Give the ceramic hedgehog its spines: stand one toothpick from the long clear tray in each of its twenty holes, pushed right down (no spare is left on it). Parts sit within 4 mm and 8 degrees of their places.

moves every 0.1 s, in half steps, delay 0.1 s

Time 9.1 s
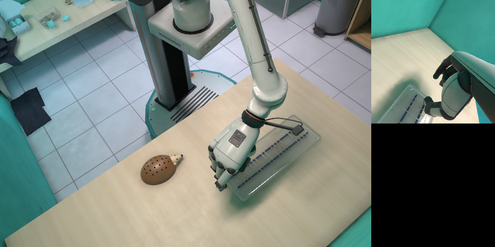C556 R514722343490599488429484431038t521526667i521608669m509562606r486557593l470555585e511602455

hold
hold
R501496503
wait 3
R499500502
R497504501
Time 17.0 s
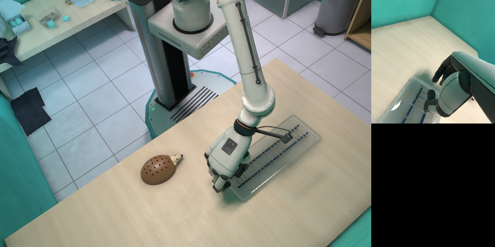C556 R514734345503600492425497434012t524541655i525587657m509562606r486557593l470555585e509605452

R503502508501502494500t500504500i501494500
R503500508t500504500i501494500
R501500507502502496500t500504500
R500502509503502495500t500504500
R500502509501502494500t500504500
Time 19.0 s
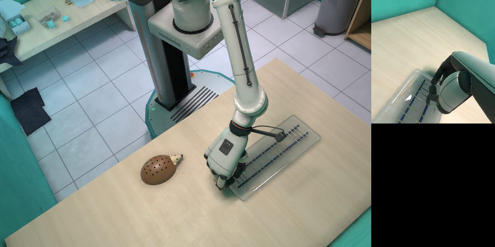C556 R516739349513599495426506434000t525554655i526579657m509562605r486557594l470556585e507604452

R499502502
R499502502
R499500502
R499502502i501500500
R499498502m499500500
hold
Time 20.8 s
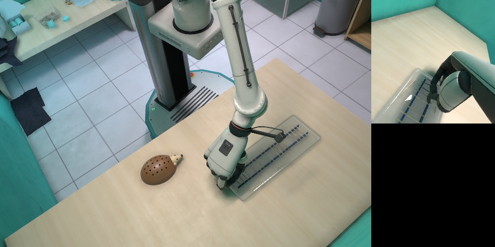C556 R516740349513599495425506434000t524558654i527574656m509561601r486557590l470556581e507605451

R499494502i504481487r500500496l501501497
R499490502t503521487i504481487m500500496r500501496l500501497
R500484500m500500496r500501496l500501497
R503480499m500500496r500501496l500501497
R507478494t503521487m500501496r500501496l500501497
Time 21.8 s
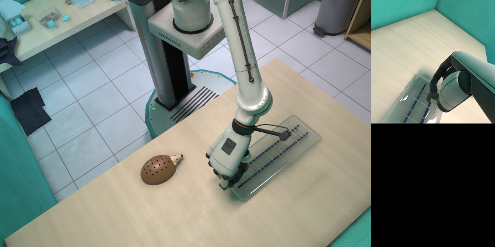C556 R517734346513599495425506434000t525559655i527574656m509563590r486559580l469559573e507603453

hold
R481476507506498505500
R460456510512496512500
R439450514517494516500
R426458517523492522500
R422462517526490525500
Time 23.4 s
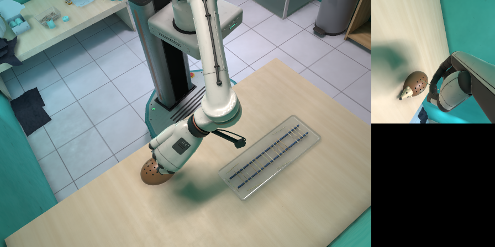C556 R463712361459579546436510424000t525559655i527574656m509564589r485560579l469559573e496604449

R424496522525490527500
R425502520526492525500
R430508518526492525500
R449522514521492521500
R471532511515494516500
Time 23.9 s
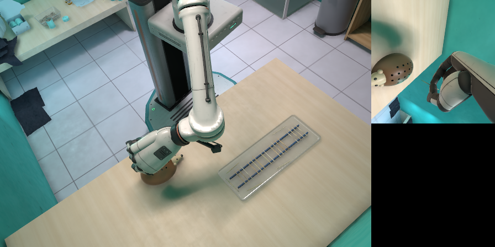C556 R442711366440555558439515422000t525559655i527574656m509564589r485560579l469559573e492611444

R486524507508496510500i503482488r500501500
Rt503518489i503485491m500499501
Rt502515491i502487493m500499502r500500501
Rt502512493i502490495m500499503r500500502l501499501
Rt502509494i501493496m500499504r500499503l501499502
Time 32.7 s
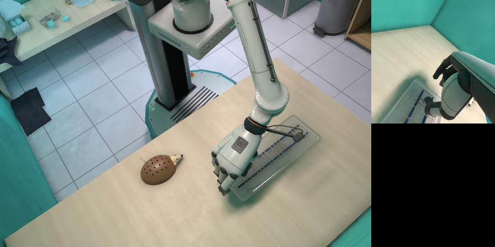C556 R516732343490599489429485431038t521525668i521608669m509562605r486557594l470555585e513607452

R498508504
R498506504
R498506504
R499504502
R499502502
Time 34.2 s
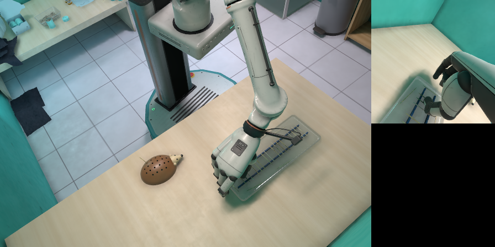C556 R516735343490599489430485431038t521525667i521608669m509562605r486557594l470555585e513609450

hold
R497498501
R496498498
R495498497
R495498497
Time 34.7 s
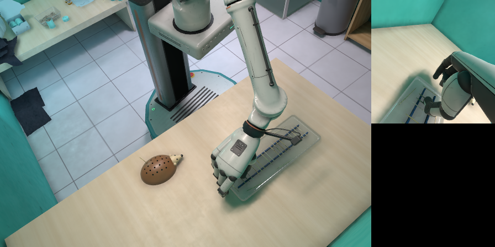C556 R515735343490599489430485431038t522525667i521608669m509562605r486557594l470555585e513609450

hold
R496496500
R496494500
R496494500
R496496498
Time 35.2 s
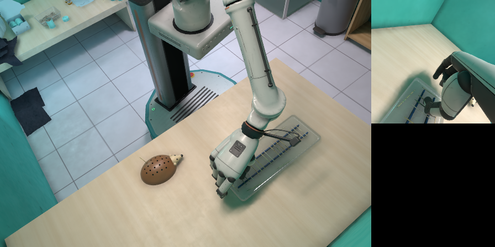C556 R514735342490599489430485431039t522525667i521608669m509562605r486557594l470555585e513609450

hold
hold
hold
R500494504
R500488504
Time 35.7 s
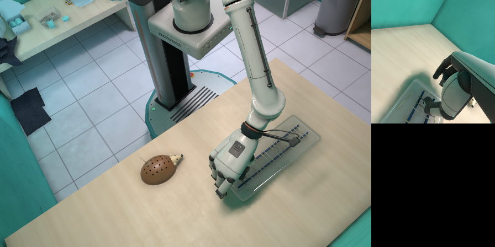C556 R514735342490599489430485431039t522525667i521608669m509562605r486557594l470555585e512609450

R501482503
R501482503
R499488502
R499494502
hold
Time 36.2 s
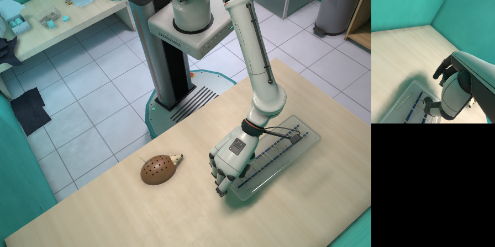C556 R514732342490599488430485431039t522525667i521608669m509562605r486557594l470555585e512607451

hold
R500500504499500497500t501505491i501495491
R501500507500502496500
R501500507503502495500t501505491i501496491
R501502507503502495500t501504494i501496494
R501502507501502494500t501504496i501496496
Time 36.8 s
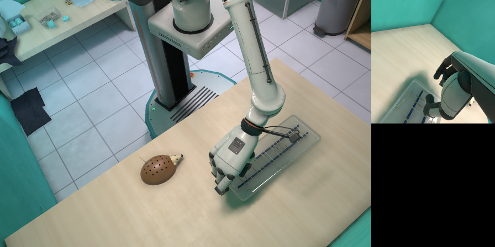C556 R515732343492599489429487431031t523530658i523603660m509562605r486557594l470555585e512606451

R503502508501500494500i501496498
R503500508503500495500t500502499i500495500
R501502507503502495500t500502500i500495500
R501500507501502494500i500495500
R503500508501502494500t501506500i501495500
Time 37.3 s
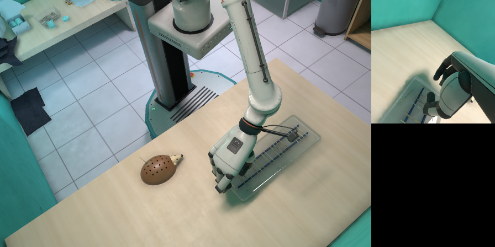C556 R516733345498600491427492432023t523534654i524596656m509562605r486557594l470555585e511606452

R503500508503500495500t501505500i501495500
R501502507503500495500i501495500
R501502507503502495500t500503500i500495500
R502502510501502494500i500495500
R501502507501502494500t500503500i500495500
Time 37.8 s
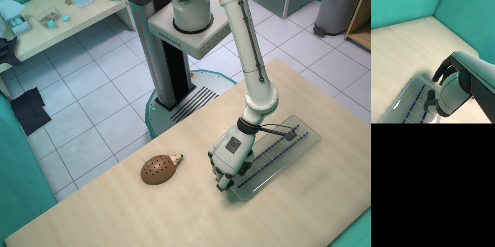C556 R517734346503600493426497433013t524540654i525588657m509562605r486557594l470555585e510605452

R501500507503502495500t500504500i500495500
R501502507503500495500t500504500i500495500
R501502507503500495500t500504500i500495500
R500502509503502495500t500504500i500496500
R503500508500502496500t500504500i500498500
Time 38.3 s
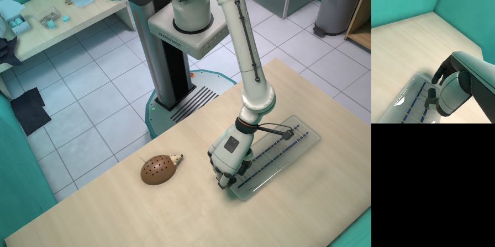C556 R517735348508600494425502434004t524546655i526581657m509562605r486557594l470555585e509604453

R503502508500502496500t500504500
R501502507503502495500t500505500
R500502509503502495500t500505500
R500500509501500494500t500501499i500498499r500500499
Rt501505497i501493496m500500497r500501497l500500497
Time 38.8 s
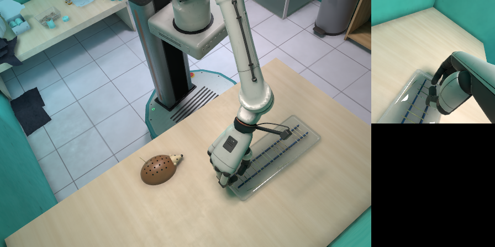C556 R518736350512599495424506435000t524552655i526580657m509562605r486557594l470555585e508603453

R501496503501500498500t500501499i500498499m499500500r500500499l500500499
Rt501505498i501496498m500500498r500500498l500500498
R499498502t499499502i499503502m500500502r500500502l500500502
Rt500499502
hold
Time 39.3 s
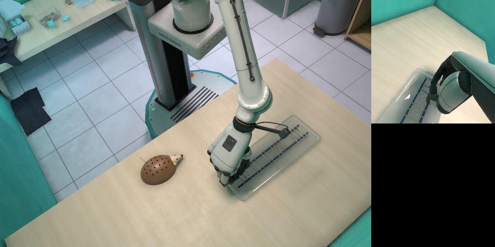C556 R519736350514599496424508435000t525556653i527576655m509561604r486557592l470555583e507603453

R499500502
R498504504500498500500i500501500
R498508504
R497510503500498500500
R497510503500496500500
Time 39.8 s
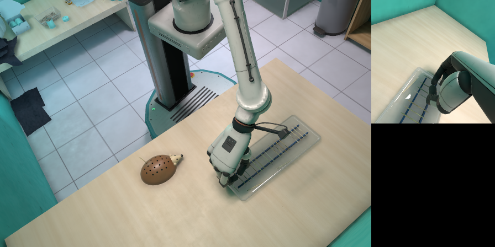C556 R519738350514599496425508435000t525554655i526579657m509562605r486557594l469556585e507603453

R498508504
R498504504
R498502504
R498502504
R499502502
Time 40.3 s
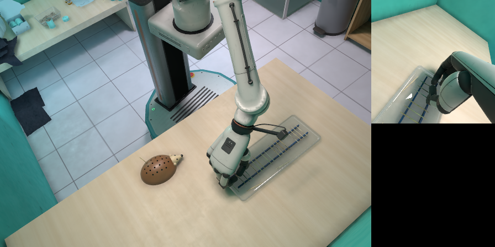C556 R518740351514599496426508433000t525554655i526579657m509562605r486557594l469556585e507604452

R499502502
R499498502
hold
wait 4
Rt500502500i500499501
Rt500505500i500496501
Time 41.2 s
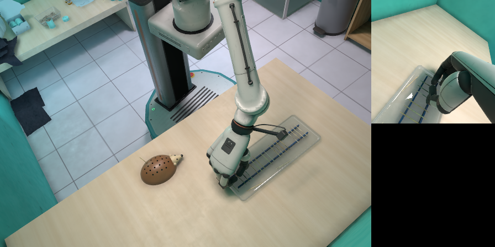C556 R518740351514599496426508433000t525554655i526579656m509562605r486557594l469556585e507604452

Ri501495500
Rt500504498i500496498r500500499l501500499
Rt501511494i502489493m500500496r500500496l501501497
Ri502490494m500499495l501501496
Rt501505498i501495498r500500496l501501496
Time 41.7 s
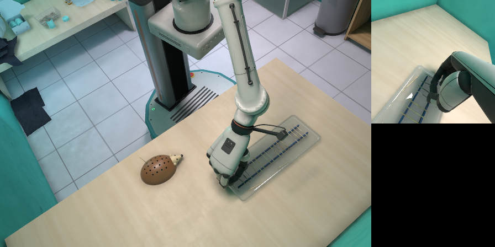C556 R518740351514599496426508433000t524559654i526575656m509562603r486557592l470556583e507604452

Rt501509496i501491496m500500495r500500496l501501496
Rt503516491i503484490m500500495r500500496
R499494502t503521488i504480487r500501496l500501497
R499490502m500500496r500501496l500500497
R502484501i504480487m500500496r500501496l500501497
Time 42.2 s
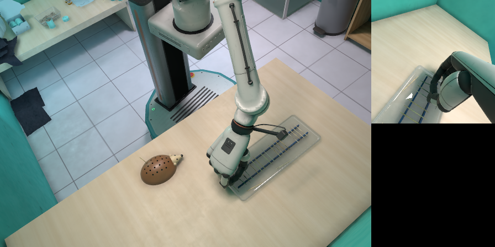C556 R518740351514599496426508433000t525559654i527575657m510561596r486558586l470558577e507604452

R503480497m500500496r499501496l500501497
R508474493t503521487m500501497r499501497l500501497
R509474489m500501497r499501497
R506480492m500502498r500502498l500501498
R501492498m500502498
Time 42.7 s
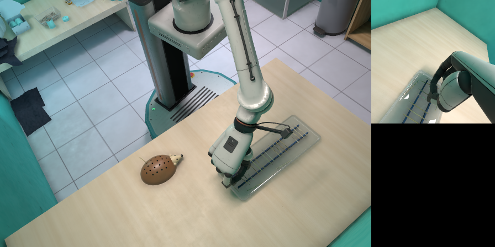C556 R520734348514599496426508433000t524559654i527575657m510562590r486559581l469559573e507603453

Rr500502499
hold
R498496504
R483482503505498503500
R460462501514496508500
R436454501522492514500
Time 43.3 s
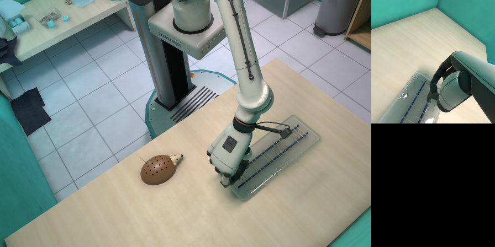C556 R517732349513599499426509433000t524559654i527575657m510564589r486561579l469560572e507602454

R420458503527490519500
R415466503529490522500
R415470503531490523500
R412474506531490523500
R412476506529488522500
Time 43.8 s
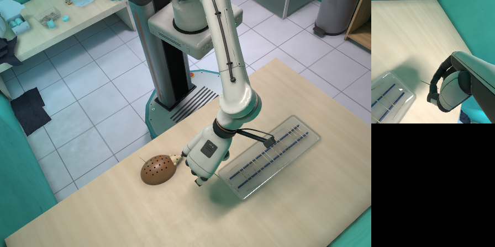C556 R495722350494597525430514430000t524559654i527575657m510564589r486561579l469560572e501603451

R412478506531488523500
R412480504531490523500
R414484505531490523500
R415488507529488522500
R415490507531488523500
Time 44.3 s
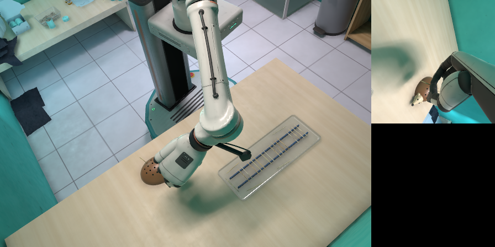C556 R471716352473583549434521428000t524559654i527575657m510564589r486561579l469560572e496611444

R414492509531490523500
R417494508531488523500
R416496510530488525500
R422502511530488525500
R423510513531488523500
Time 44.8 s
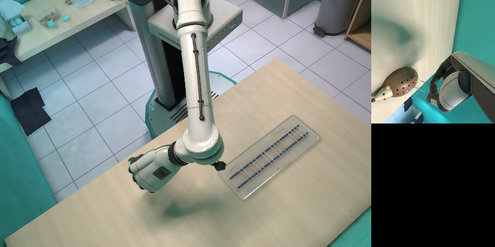C556 R447713355452559565437529428000t524559654i527575657m510564589r486561579l469560572e492623436

R441524513527490519500
R462534511519492515500
R482526510510494511500
R495510506
hold
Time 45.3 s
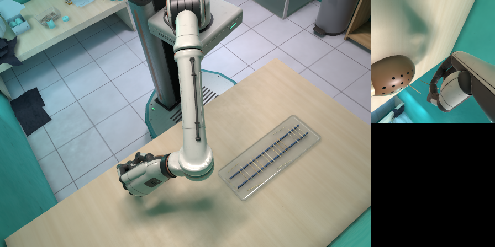C556 R435719358441539571438534430000t524559654i527575657m510564589r486561579l469560572e489634431

R499498502500500500500
hold
hold
hold
R503500503
R505504504
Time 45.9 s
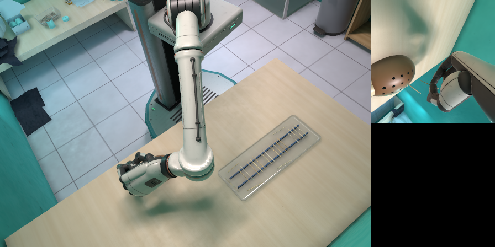C556 R435719358441539571438534429000t524559654i527575657m510564589r486561579l469560572e489634431

R505506504499500502500
R505506504501500503500
R505506503
R505506503
R505506504499500502500
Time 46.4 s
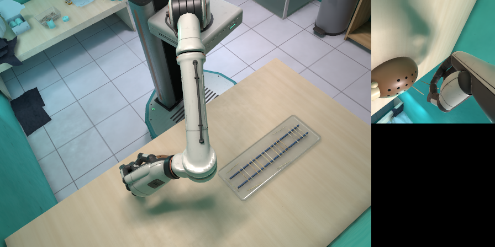C556 R436721358441538571437533430000t524559654i527575657m510564589r486561579l469560572e490636430

R505506504
R505504503
R504502502
R501502503
R500504504
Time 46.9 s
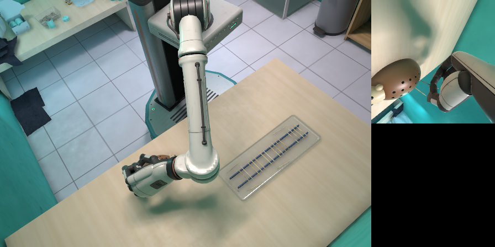C556 R437722358440538571437533430000t524559654i527575657m510564589r486561579l469560572e491637430

R503502503
R503502503
R503504503
R503506503
R503504503
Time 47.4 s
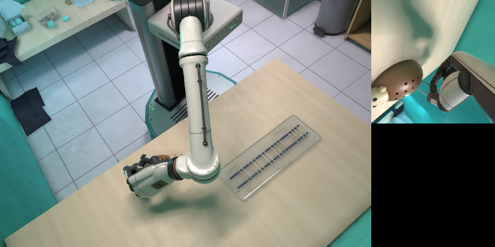C556 R438724358441538571437533430000t524559654i527575657m510564589r486561579l469560572e491637430

R503504503
R503506503
R505506504
R505506504
R503504503
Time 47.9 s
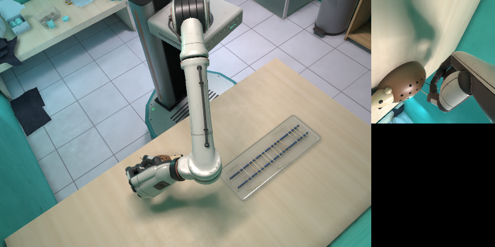C556 R439726359440538571437533430000t524559654i527575657m510564589r486561579l469560572e492638429

R503506503
R504504502
R503502503
R498498504
R499496502
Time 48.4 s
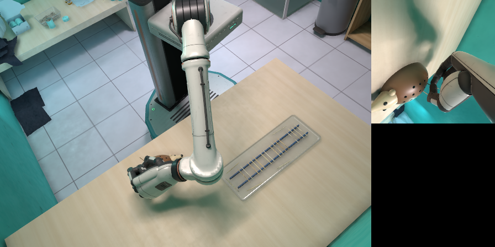C556 R440728359440538571437533430000t524559654i527575657m510564589r486561579l469560572e492639429

R499496502
hold
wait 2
Rt503516491i503484490m500499504r500499502l501499502
Rt501505497i501495497m499498509r500496505l501497507
Rt500496500i499503500m500497511r500497508l500498505
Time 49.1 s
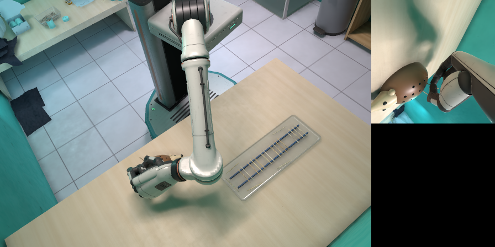C556 R440727359440538571437533430000t524559654i527575657m510564590r486561580l469560572e492639429

Rt500493500i499506500m500499505r500499505l501498508
Rm500500503r500500503l501499506
Rm499500503r500500503
Rm500499505
Rm500500503r500500503l500499502
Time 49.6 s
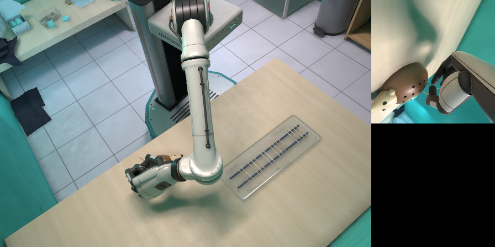C556 R440727359440538571437533430000t524553654i526581657m509561600r486557588l470556583e492639429

Rm500501503r500500503
R499494502r500500503
R496488500m500501502r500500503
R489476499
R485466500
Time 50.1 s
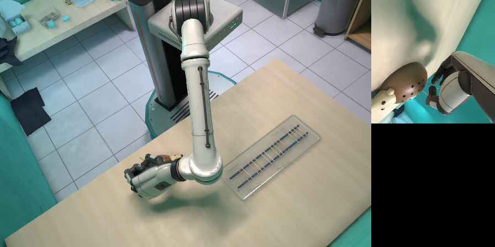C556 R439726359440538571437533430000t524552654i526581657m509562604r486557593l469555585e492639429

R483460499
R488462497498500499500
R513464495490504493500
R544468496481508485500
R565478497473510481500
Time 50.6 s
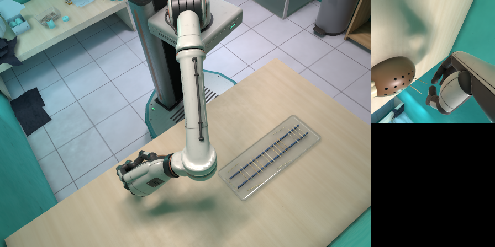C556 R437718357442542570437532429000t524552654i526581657m509562605r486557594l469555585e490633431

R575490499470510480500
R580498499471512478500
R581500500471512478500
R583502501471512478500
R582504503470512475500
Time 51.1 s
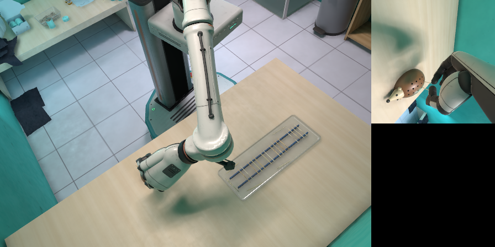C556 R458717355459568561435525428000t524552654i526581657m509562605r486557594l469555585e495620437

R582508503470512475500
R582510503469512477500
R584510503469512477500
R582512504471512476500
R583516505471512476500
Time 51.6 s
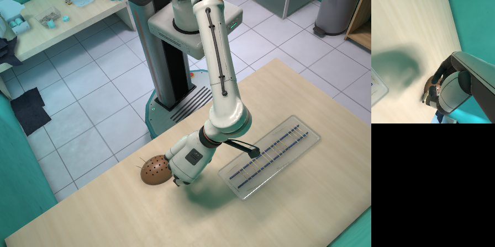C556 R482721354480589541432518429000t524552654i526581657m509562605r486557594l469555585e499609446

R582518504469510477500
R586520504469510477500
R583522505471512478500
R582526504471512478500
R575532504473510477500
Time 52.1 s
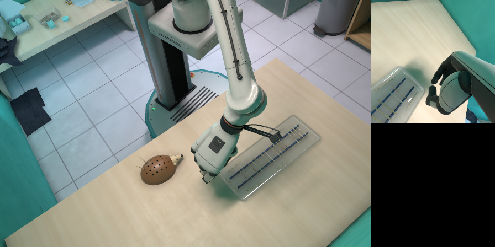C556 R507727353503599516428513432000t524552654i526581657m509562605r486557594l469555585e504602454

R559534505480506482500
R540534503485504489500
R521520503492504494500
hold
hold
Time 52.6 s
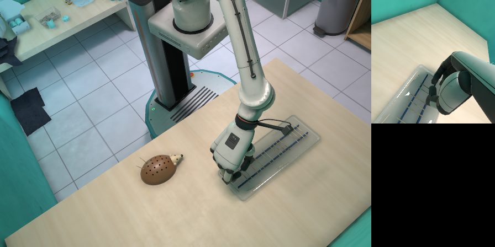C556 R522736353516599499425511434000t524552654i526581657m509562605r486557594l469555585e508602455

hold
R499500502
hold
R498502504
R497504503
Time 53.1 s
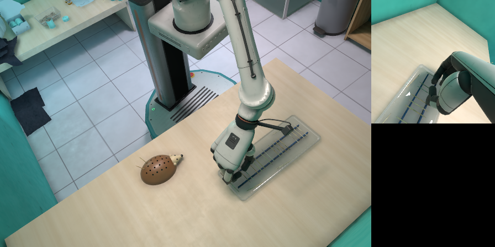C556 R522736353516599499425511434000t524552654i526581657m509562605r486557594l469555585e508602455

R497508503
R497510503
R498510504
R498508504
R498506504
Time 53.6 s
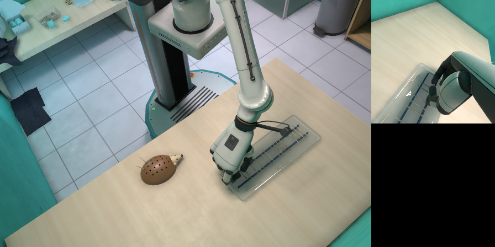C556 R521739353516599499425511434000t524552654i526581657m509562605r486557594l469555585e508603454

R498504504
R499502502
R499502502
R499502502
R499502502
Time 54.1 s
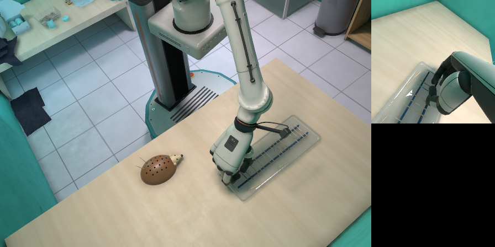C556 R521740354516599499425511434000t524552654i526581657m509562605r486557594l469555585e508604453

R499502502
R499498502
Rt500500501
hold
hold
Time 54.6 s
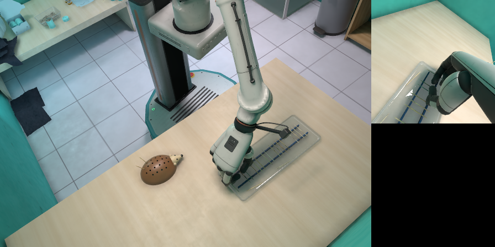C556 R521741353516599499425511434000t524552654i526581657m509562605r486557594l469555585e508604453

hold
hold
Rt500501500i500498500
R499500502t500505500i501495500
hold
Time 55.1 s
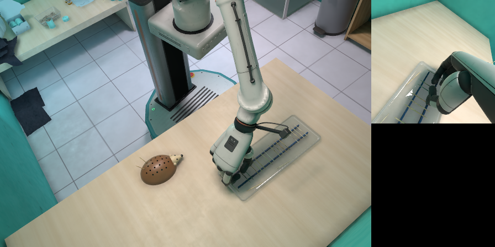C556 R521741353516599499425511434000t525553655i526581657m509562605r486557594l469555585e508604453

Rt500504500i501495500
Rt500501499i500498499
R499500502t500501498i500498498m500500498r500500498l501501498
Rt500503498i500496498m500500497r500500497l501501497
R499498502m500500497r500500497
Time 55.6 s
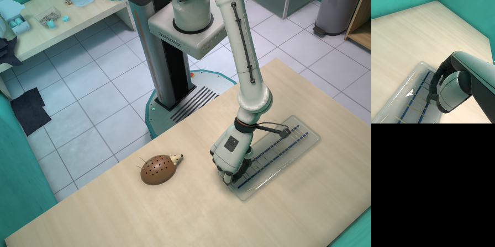C556 R521741354516599499425511434000t525557654i527576656m509562605r486557593l470555584e508604453

R499494502i500497499m500500498r500500498l500500498
R499488502t500502500i500499500m500500497r500501497l500501497
R503482499t500503499i500498499
R504478495l500500499
R507474490
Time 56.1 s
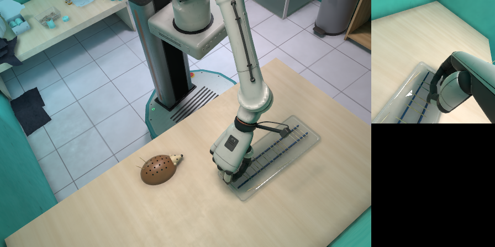C556 R521739353516599499425511435000t524558654i527574656m509562600r486558589l470557580e508603453

R509474491m499500500r499500501
R505482494m499500501l501500501
hold
hold
hold
